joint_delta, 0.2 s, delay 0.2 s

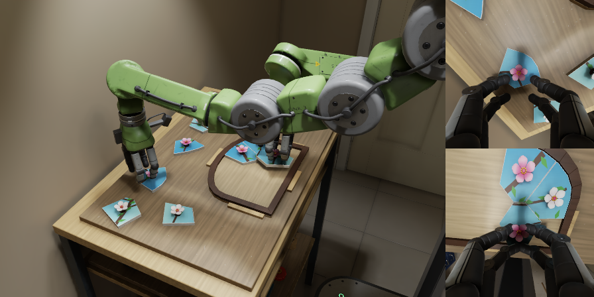R joints -34 -36 81 58 133 129 -110, 372 -1 899, 0 0 -100, 13 -99 0, 13, tips 19 -15 146, 18 14 146, -18 5 142, -18 -6 142. L joints 1 39 15 43 140 119 104, 656 206 898, 0 -1 -100, -82 57 -1, 33, tips 18 24 146, 18 -24 146, -18 -24 147, -18 24 146. Torso joints 763. Base. Camera 112 830 1566, 36 -71 -60, -90 -44 -2

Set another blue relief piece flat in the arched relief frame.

R499501493502504494505487t500517492i501477489m500486493r500514493 L500500496500504492504499t500500500i500501500m500500500r500500500 B500500500
